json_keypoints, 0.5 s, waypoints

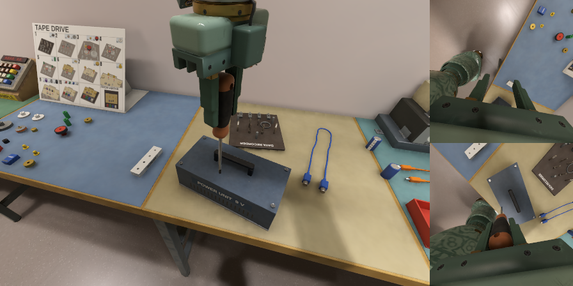R 435 -9 1103, -1 0 -100, 73 -68 -1, 33. L 439 361 1124, 0 0 -100, 100 0 0, 50. Base. Head 0 43. Camera 204 0 1255, 73 0 -68, 0 -100 0
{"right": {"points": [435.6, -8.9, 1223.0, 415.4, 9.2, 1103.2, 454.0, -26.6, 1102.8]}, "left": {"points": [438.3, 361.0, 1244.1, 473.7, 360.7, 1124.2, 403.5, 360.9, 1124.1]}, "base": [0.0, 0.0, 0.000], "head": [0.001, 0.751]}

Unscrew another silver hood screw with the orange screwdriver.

{"right": {"points": [479.3, 66.1, 1220.6, 480.9, 77.3, 1100.7, 478.4, 57.2, 1100.5]}, "left": {"points": [438.7, 361.0, 1244.4, 474.0, 360.6, 1124.5, 403.7, 360.8, 1124.3]}}
